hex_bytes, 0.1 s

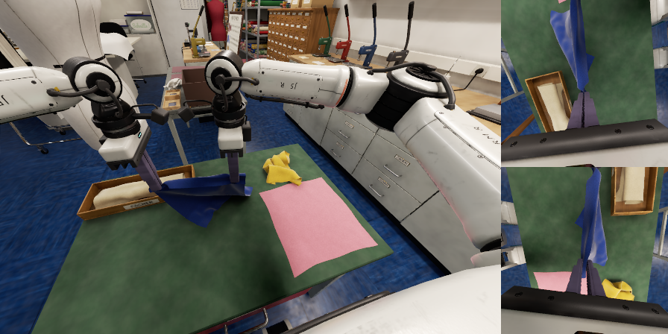R -45 339 327, -1 100 0, -10 0 99, 11. L -255 342 296, 0 100 0, 20 0 -98, 2. Base. Head -17 43. Camera 1298, 0 68 73, 100 0 0

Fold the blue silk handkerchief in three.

7A88347348017F87A6F5783E8137308018017DAFFF800800800800800
